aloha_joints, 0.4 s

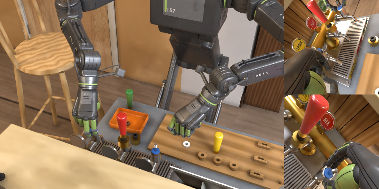R joints 84 30 -94 78 65 -51 38, 626 -107 158, 0 0 -100, 94 34 0, 26, tips 15 26 125, 24 67 126, 6 67 126, -11 43 57, -22 41 52. L joints 78 52 -87 100 78 -48 7, 526 170 157, 0 -1 -100, -74 68 0, 18, tips 17 -24 106, 17 -70 107, 6 -44 74, -10 -40 66, -21 -39 60. Torso joints 426. Base. Camera 1284 384 985, -69 -33 -65, -42 91 -2
[1.369, 0.906, -1.525, 1.741, 1.359, -0.831, 0.129, 0.18, 0.017, -0.024, 0.106, 0.017, -0.070, 0.107, 0.006, -0.044, 0.074, -0.010, -0.040, 0.066, -0.021, -0.039, 0.060, 1.472, 0.527, -1.639, 1.365, 1.129, -0.890, 0.662, 0.27, 0.015, 0.026, 0.125, 0.024, 0.067, 0.126, 0.006, 0.067, 0.126, -0.011, 0.043, 0.057, -0.022, 0.041, 0.052, 0.426, 0.000, 0.000, 0.000]

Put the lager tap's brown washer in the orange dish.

[1.376, 0.929, -1.541, 1.735, 1.388, -0.817, 0.091, 0.19, 0.018, -0.024, 0.107, 0.018, -0.070, 0.107, 0.006, -0.044, 0.074, -0.010, -0.040, 0.066, -0.021, -0.039, 0.059, 1.575, 0.531, -1.628, 1.389, 1.221, -0.964, 0.631, 0.32, 0.015, 0.023, 0.125, 0.024, 0.070, 0.126, 0.006, 0.070, 0.125, -0.010, 0.039, 0.063, -0.021, 0.040, 0.059, 0.424, 0.000, 0.000, 0.000]
